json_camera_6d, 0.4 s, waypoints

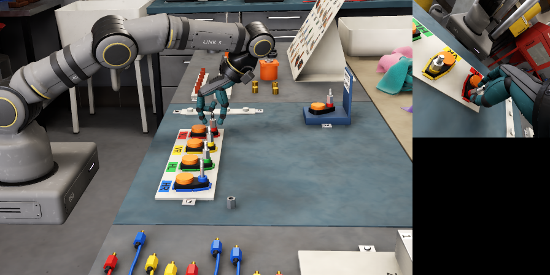R 14 -42 1266, 4 93 38, -97 -6 24, 14, tips 13 21 105, 13 58 105, 6 37 62. Base. Camera 469, -4 -93 -37
{"arm": {"position": [0.014, -0.042, 1.266], "rotation": [-0.243, 0.373, -0.896, -0.969, -0.057, 0.239], "gripper": 0.014, "thumb": [0.013, 0.021, 0.105], "index": [0.013, 0.058, 0.105], "middle": [0.006, 0.037, 0.062]}, "base": [0.000, 0.000, 0.000]}

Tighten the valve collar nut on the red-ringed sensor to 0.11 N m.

{"arm": {"position": [0.014, -0.041, 1.266], "rotation": [-0.205, 0.367, -0.907, -0.978, -0.042, 0.203], "gripper": 0.012, "thumb": [0.013, 0.024, 0.105], "index": [0.013, 0.055, 0.105], "middle": [0.006, 0.037, 0.062]}, "base": [0.000, 0.000, 0.000]}
